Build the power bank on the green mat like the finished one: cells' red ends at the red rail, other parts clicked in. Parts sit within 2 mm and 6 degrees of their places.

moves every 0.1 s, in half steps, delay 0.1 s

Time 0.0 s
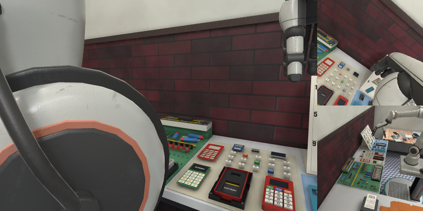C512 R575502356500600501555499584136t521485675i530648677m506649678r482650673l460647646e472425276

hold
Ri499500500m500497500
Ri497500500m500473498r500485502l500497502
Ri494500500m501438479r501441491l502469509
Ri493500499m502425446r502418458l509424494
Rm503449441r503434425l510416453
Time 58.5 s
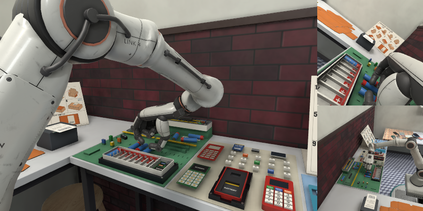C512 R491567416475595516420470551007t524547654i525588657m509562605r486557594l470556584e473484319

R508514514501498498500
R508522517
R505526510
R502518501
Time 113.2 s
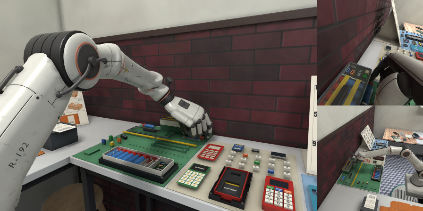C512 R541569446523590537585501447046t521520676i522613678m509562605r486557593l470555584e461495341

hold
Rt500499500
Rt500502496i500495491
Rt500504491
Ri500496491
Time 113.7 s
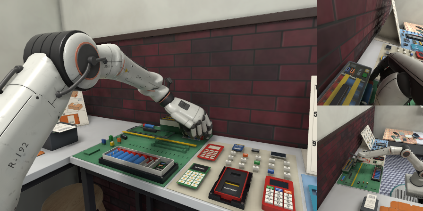C512 R541569446522590538585501447042t522522674i522608672m509562605r486557593l470555584e461495341

Rt500499500i500498496
Rt500497508i500497503m500500499
Rt500502507i500495504m500500496r500500496l501501497
Rt501509502i502489493m500500495l501501496
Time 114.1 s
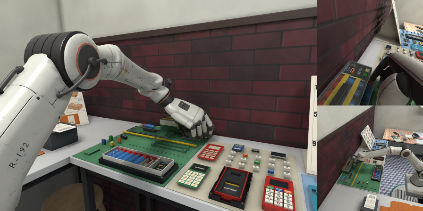C512 R541569446523590537585501447042t522521674i521606670m509562604r486557593l470555584e461495341

Rt500512496i502490489m500500495r500500496
Rm500500496r500500496l501501496
Ri501495497m500500496r500500496
Rm500500496r500501496l500501497
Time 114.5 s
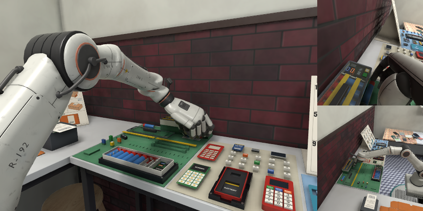C512 R541569446523590537585501447039t522522673i522603661m509562598r486557587l470557578e461495341

Rt501511499m500500496r500501496l500501497
Rm500500496r500501496l500501497
R498490499i500494500m500500496r499501496l500501497
R494476499
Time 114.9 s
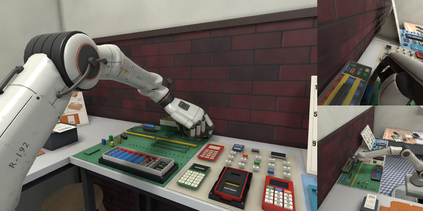C512 R541569446523590537585501447039t521523673i523603662m509562592r486558582l470558574e461495341

R475470494m500502498r499502498l500501498
R447476491
R413486489
R386492486
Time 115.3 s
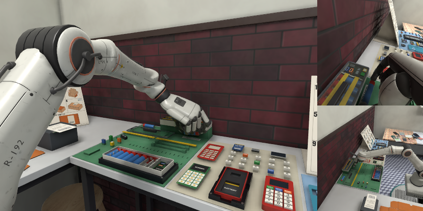C512 R533564445523590538585501447039t521524673i522605663m509564590r485560580l469559572e456490337

R369496483
R362498483
R361500482
R367500484
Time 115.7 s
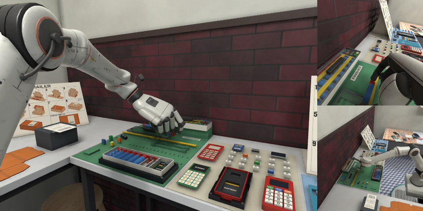C512 R505564442523589538585500447039t521524673i522605663m509564590r485560580l469559572e444484332

R380504485
R407510487
R440516491
R471520494
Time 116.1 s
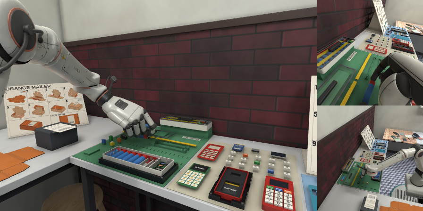C512 R481566440524590538585500447039t521524673i522605663m509564590r485560580l469559572e437483330

R490518496t501507499i501496499
R497508498t499500500i500499500
Rt500501501i500501502
Rt500498503i499502504
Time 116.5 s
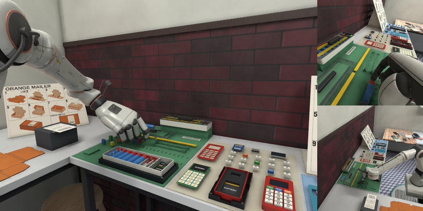C512 R479569440523590537585500447041t521523674i522605663m509564590r485560580l469559572e437483331

Rt499500504i500502505
R501498498t497499504i500502506
Rt498494502i500502509m500498506r500497504l500499502
Rt494493499i500503508m500497510r500498509l501497508
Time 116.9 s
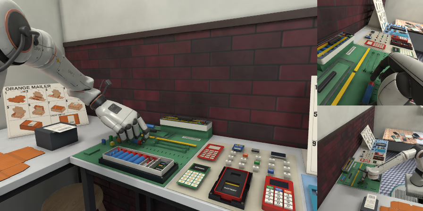C512 R479568440523590538585501447042t520523678i521609671m509564590r485560580l469559572e437483331

Rt501491498i500504505m500498511r500500507l501498505
Rt504492498m500500508r500500504l502497505
Rt506493498m500501505r500500503l501498504
Rt502498499
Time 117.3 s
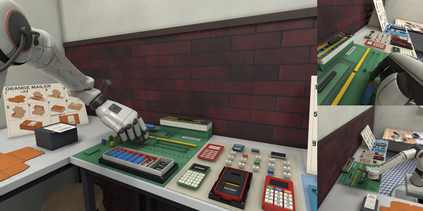C512 R479569440522590537585501447052t523514676i521614678m509561603r486558588l470555580e437483331

Rt498502500m500500502r500500503l500500503
Rt497504501r500500503
Rt498505501l500501502
R501490498r500499502
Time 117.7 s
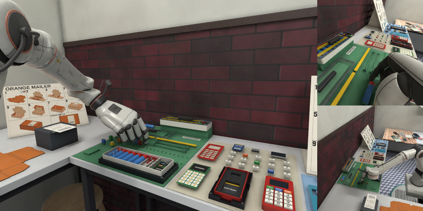C512 R479569440523590537585501447051t522516676i521614678m509562605r486558592l469555584e437483331

R502478497500498500500t499503500
R502468497497488501500t500503499i500494491
R504468498493472503500t500506493i501489481l501500500
R506478499488456504500t501511484i502489481
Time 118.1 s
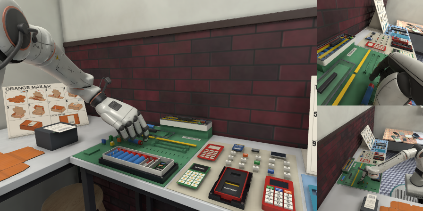C512 R479564440520591537588500453043t521520676i521608672m509562605r486557594l469555585e438481327

R508488498483442504500t501508484i502490489
R507494500481432505500t500502492i502490497
R507496500480428502500t501505493i501490500
R506496499482428498500t502510495i501495500
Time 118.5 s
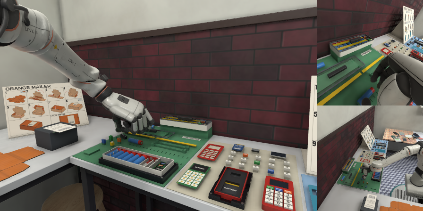C512 R479563440501596529600500497027t522530660i524594657m509562605r486557594l470555585e441475317

R504496500483430497500t502510496i501495500
R503494502483428494500t501507499
R503496502482428491500t500506500i500497500
R503498502486432489500t500498499i500498499
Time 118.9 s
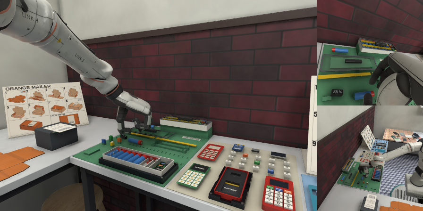C512 R479562440494599513587499549012t524541655i525588657m509562605r486557594l470555585e444473312

R503504502488434488500t500500498i500496498m500500498r500500498l500500498
R502514501492446490500t500503500i500499500m499500500r500501500l500500501
R500522500495464492500t500503501m500500501r500500501l500500501
R499522497498480496500t500503500i500499500m500501500r500501500l501500500
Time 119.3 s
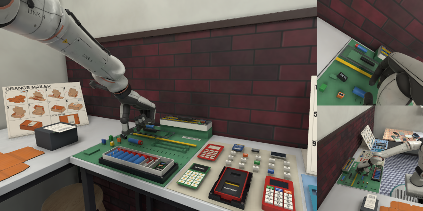C512 R480565440499600501558499582009t524543654i525586656m509561605r486557593l470555584e446473312

R499510497t500502500i500501500m500500501r500499500l501500500
Rt500502499i500499499m499500500r500500499
Rt500502500i500501500m500500501r500500501
hold
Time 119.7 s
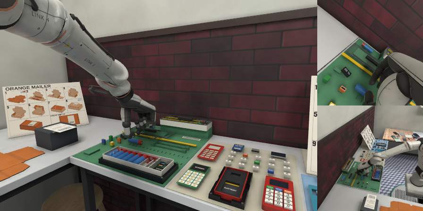C512 R480567440500600501553499585006t524546654i525586656m509562605r486557594l470555585e446473312

R499504497502504501500
R496516495502510501500
R494524494499510502500
R498526496
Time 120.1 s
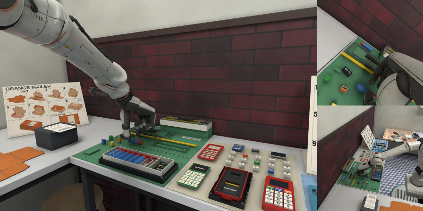C512 R479570439499600501557500582006t524547654i525587656m509562606r486557594l470555585e446474313

R502518497500502500500
hold
R499498497r500500499
R499498497
Rt500504500i500495500
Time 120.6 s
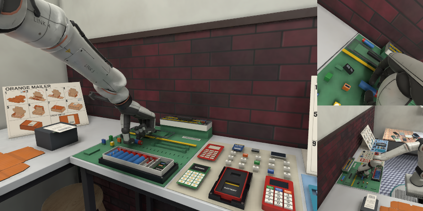C512 R479573439499600501558500582006t524547654i525587656m509562606r486557594l470555585e446474314

hold
Rt500504500i500495500
Rt500499500i500499500
Rt501502498i501497498m500500498r500500498l500500498
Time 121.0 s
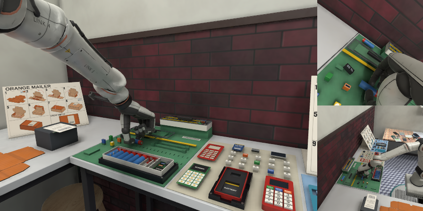C512 R479573439499600501558500582002t524549655i525583657m509562605r486557594l470555585e446474313

Rt501505497i501494496m500499495r500500496l500500496
Rt501507497i501494497r500500496l501500496
Ri501493497m500500495r500500496l501501496
Rt500508497m500500495r500500496l501501496
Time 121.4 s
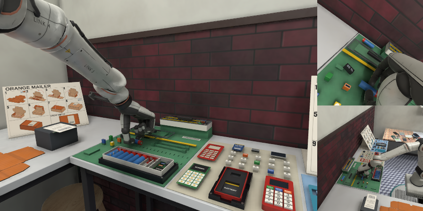C512 R479573439499600501558500582002t525549654i526583656m509561600r486557589l470556580e446474314

Rm500500496r500501496
Rm500500496r500501496l500501497
R501490498t501508497m500500496r500501496l500501497
R500476496m500500496r499501496l500501497
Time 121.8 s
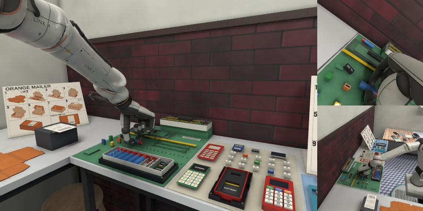C512 R479572439499600501558500581002t524549655i525583657m509561594r486558584l470557576e446474313

R503458488501490498500m500501496r499501497l500501497
R506444475501476498500
R510450464500468500500m500502498r500502498l500501499
R512472458500464500500
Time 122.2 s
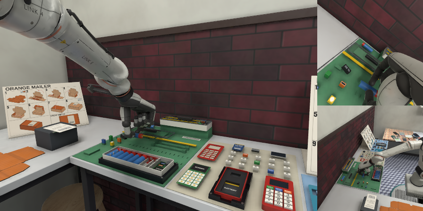C512 R480564436501600501548499588002t524549655i525583657m509562590r486559581l469559573e446472308

R513490456500460500500
R513494456501460498500
R512496458503462499500
R512498458502462501500
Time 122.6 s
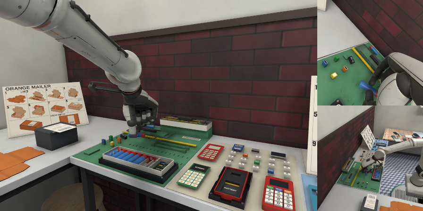C512 R483561427502600502520498598003t524549655i525583657m509563589r486560580l469559573e446470300

R512498458500462500500
R511498455500460500500
R511500451500456500500
R513498449502454501500
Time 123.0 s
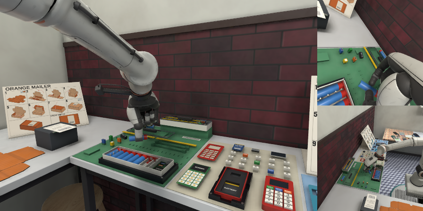C512 R485561417503600504486496599003t524549655i525583657m509563589r486560580l469559573e447469295

R514498447502452501500
R515500441500446500500
R518502433500438500500
R518500429499434502500
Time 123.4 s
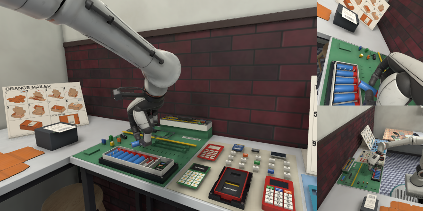C512 R488561405502600508447494585003t524549655i525583657m509563589r486560580l469559573e450469295

R519500427499434502500
R516504439498444503500
R511510455496462502500
R506512475494478501500
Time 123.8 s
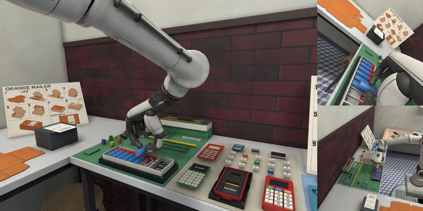C512 R491562392499599511418493557003t524549655i525583657m509563589r486560580l469559573e456471298

R502508489
hold
hold
R499498497
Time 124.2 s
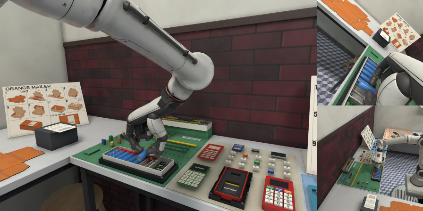C512 R492563391498600509416494554003t524549655i525583657m509563589r486560580l469559573e457471299

hold
hold
R498502496
R498508496
R498518496
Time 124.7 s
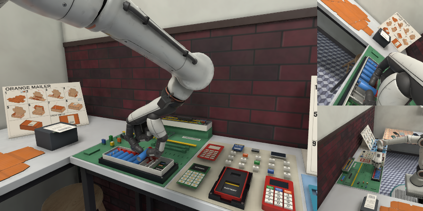C512 R491564391498600508416494554003t524549655i525583657m509563589r486560580l469559573e457471299

R499522497
R498516496
R497506493
R499500494497498501500
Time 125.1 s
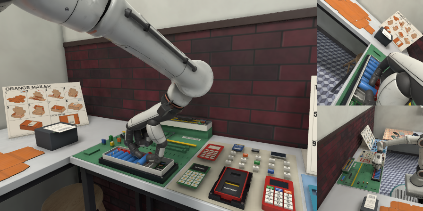C512 R491568390498600508416494554003t524549655i525583657m509563589r486560580l469559573e458471300

R499500497493500503500
R500502500491500506500
R500502500491500506500
hold
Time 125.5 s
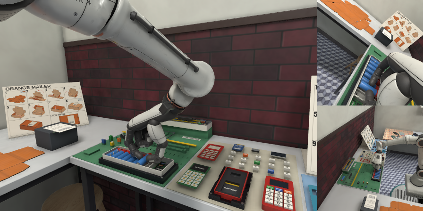C512 R491568390495600503416494554003t524549655i525583657m509563589r486560580l469559573e460473303

R500502500499500502500t502506497i501495497r500501499
Rt500502499i500498499
R501500498500500500500t500499500i500501500r500499500
Ri500502500r500499500
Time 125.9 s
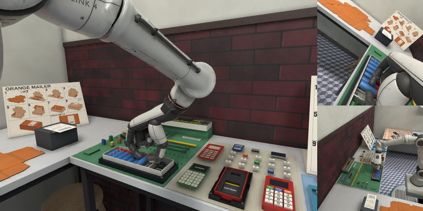C512 R491568390494600502416494554003t524549655i525583656m509563589r486560580l469559573e461473304

Rt500498500
hold
hold
R500484500t499496500i499504501
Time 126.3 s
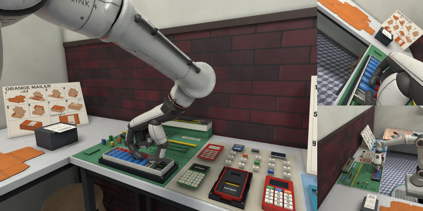C512 R491568390494600502416494554005t524548654i526584656m509563589r486560580l469559573e461473303

R501466503t499489502i498511501m500499506r500499505l501498503
R498446518504500498500t499487501i498514500m500498510l501496505
R496436540507500493500t499485506i498515505m500498510r500496506l501498507
R495448572513502490500t496487513i497515515m500500508r500499508l500499504
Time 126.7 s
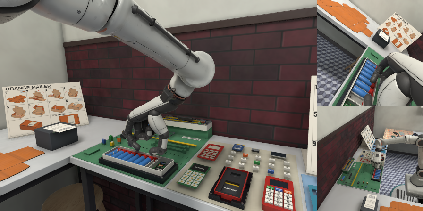C512 R491558395496600505416494554026t523533657i523600658m509561599r486557585l470556578e459473303

R495472600517502487500t498488518i498513519m500501506l500500502
R494490616521500485500t501494513r499501505l500500502
R492496627525500482500t502498506l501500502
R494500628528502482500r500500502l501500502
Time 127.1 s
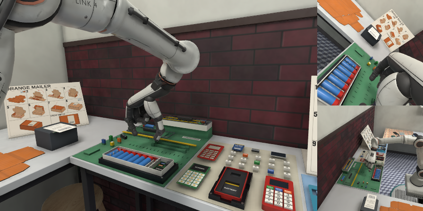C512 R490554421507598518416497553045t522522676i521613677m509562605r486557593l469556581e460476311

R494500628528502482500t501500500l501500503
R493498630528502482500t500498500
R492498631529500483500l500500502
R493500630529500483500
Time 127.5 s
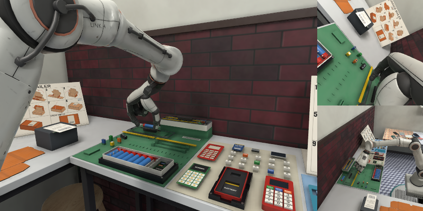C512 R489554450519592534416498554045t522521676i521613677m509562605r486557594l470556584e461482323

R494502628529500480500
R494500625529500480500
R494502616527500483500
R497520592522500488500
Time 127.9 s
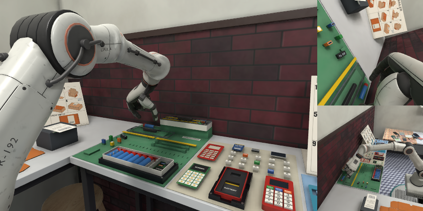C512 R489554478530582548416500554046t522521676i521613677m509562605r486557594l470556585e462492337

R499538567518500490500
R499540537513500494500
R500532512
R503518499
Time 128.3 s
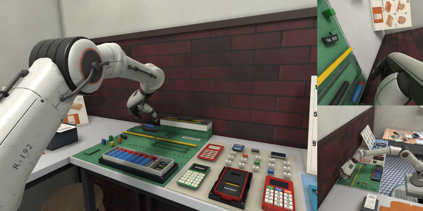C512 R488561488534577553416500554046t522521676i521613677m509562605r486557594l470556585e462497342

R502508497503500499500
hold
hold
R505502503
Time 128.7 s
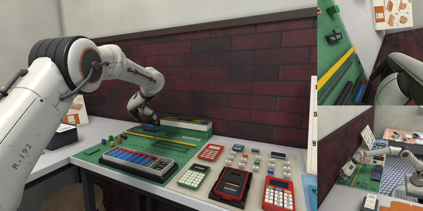C512 R489562488534576555416499554046t522521676i521613677m509562605r486557594l470556585e462497342

R510508511500502500500
R509518508
R502524501
R499522497
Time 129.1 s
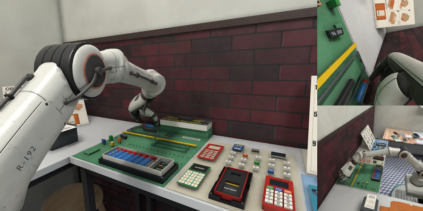C512 R490566490535577554416499555046t522521676i521613677m509562605r486557594l470556585e462499344

R499518497
R502508497
hold
Rt500499501
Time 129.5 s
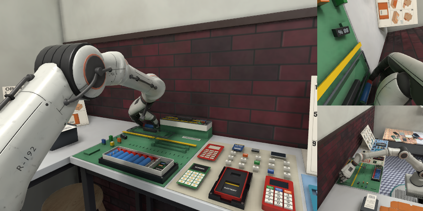C512 R490569489535576554416500555045t521521676i521613677m509562605r486557594l470556585e462500344

R501500498t500500499i500497495
Rt500504492i500495491
Ri500496491
Rt501502496i501496491
Rt500496506i500498502
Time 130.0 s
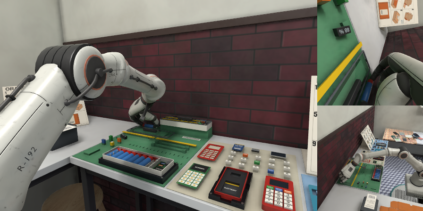C512 R490569490535577554416500555040t521524669i522607666m509562605r486557594l470556585e463500344

Rt500499507i500496504m500500498r500500497l500500498
Rt501505504i501493502m500499495r500500496l501500496
Rt501507501i501492499r500500496l501501496
Rt501510500i501491492m500500495r500500496l501501496
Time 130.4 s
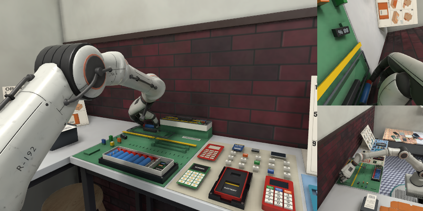C512 R490569489535576554416500555039t521522676i522604670m509561601r486557590l470556581e462500344

Rm500500496r500500496l501501496
Rt502510499m500500496r500501496
Ri501495498m500500496r500501496l500501497
Rm500500496r499501496l500501497
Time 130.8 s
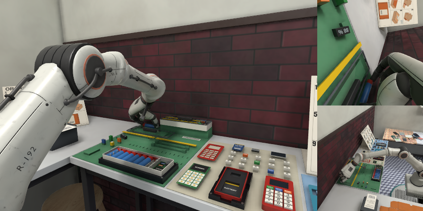C512 R490569489535576554416500555039t520522676i522603664m509562595r486558585l470557577e463500344

R501498498m500500496r499501496l500501497
R499486497m500501496l500501497
R500470493r500502498l500501498
R496448476t501511497i501493496m500502498r500502498
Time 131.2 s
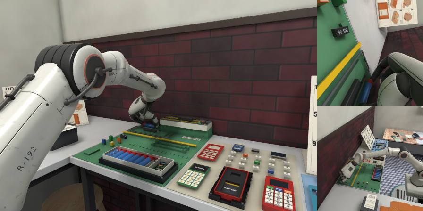C512 R490566489535576554416500555039t522523676i522604664m509563590r486559581l469559573e462499344

R492440453
R484454422
R481478397
R478496383
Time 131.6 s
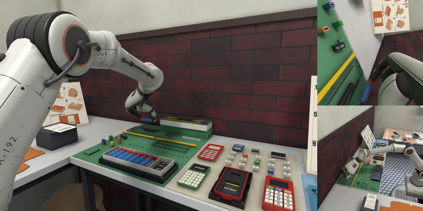C512 R487558474535576555416499555039t522523674i522604662m509564589r486560580l469559572e458485329

R476502375
R477514380
R481528394
R486538423
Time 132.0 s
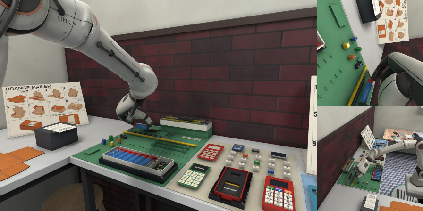C512 R482560449535575556416499555039t522523674i522604661m509564589r486560580l469559572e452473310

R491540450
R495534478
R498526492t501507499i501495498r500501499
R501514498t500503500i500498500
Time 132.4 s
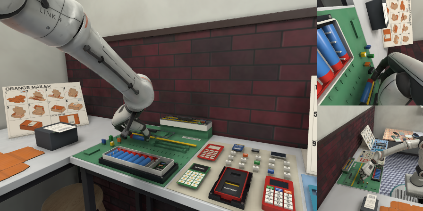C512 R481568443535576555416499555039t522523674i522604661m509564589r486560580l469559572e451472307

Rt500500501i500500501r500499500
Rt499499503i499501503r500499500
Rt500501503i500501504
Rt496500503i500502505
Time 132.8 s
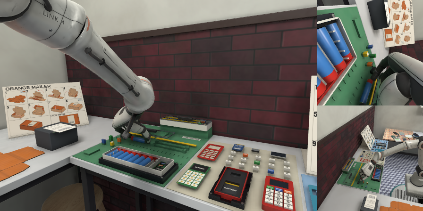C512 R481569443535576554416499555042t521521677i522605664m509564589r486560580l469559572e451473308

Rt500490501i500499500m500498512r500498510l501497509
Rt502491499i500497504m500498515r500498513l501496511
Rt503498498i500499511m500499507r499499506l501499505
Rt501505499i500498510m500500496r499501497l501501497
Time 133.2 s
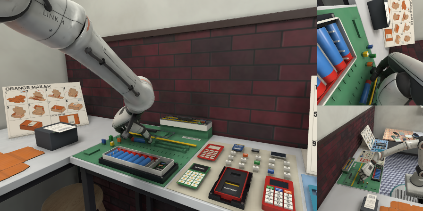C512 R481569443535576554416499555048t521515677i521606673m509562602r486557591l470556582e451473308

Rt498505499i500508505m499500504r500500503l500500503
Rt503502500r500500503l500499502
R499488497500502500500t502500500r500500503l500500502
R499474497499504502500t501500500i500500498r500500502l500500502
